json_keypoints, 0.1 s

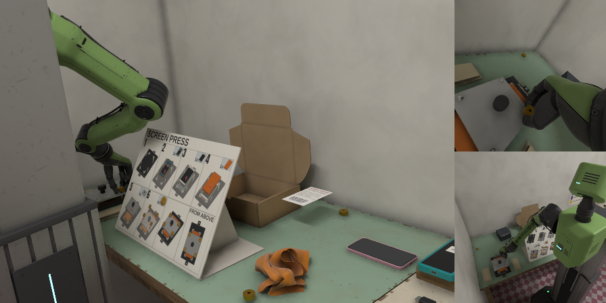R 256 -464 51, 0 0 -100, 20 -98 0, 19, tips 14 29 125, 24 63 126, 6 64 126, -10 40 66. Base. Camera -1016 350 528, 66 -70 -26, -74 -66 -10
{"arm": {"points": [255.8, -464.2, 171.5, 252.5, -444.4, 51.6, 260.2, -483.1, 51.4], "thumb": [14.4, 29.2, 124.7], "index": [23.5, 63.3, 125.6], "middle": [5.8, 63.9, 125.6], "ring": [-9.8, 40.3, 66.0]}, "base": [0.0, 0.0, 0.000]}

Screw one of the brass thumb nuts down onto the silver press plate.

{"arm": {"points": [256.4, -463.2, 172.2, 254.3, -441.2, 52.2, 257.6, -484.9, 52.1], "thumb": [14.4, 27.2, 123.7], "index": [23.5, 66.3, 124.6], "middle": [5.8, 67.9, 124.6], "ring": [-9.8, 40.3, 66.1]}}
